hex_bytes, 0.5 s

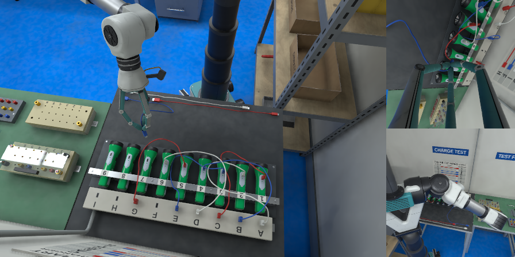R -164 646 307, 2 89 -45, -31 -42 -85, 1, tips 0 -6 199, 6 3 199, -6 4 200. Base. Camera 1594, 0 91 42, 100 0 0

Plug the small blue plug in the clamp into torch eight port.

6A39CC94C9907403B9FFF800800800800800800800800800800800800
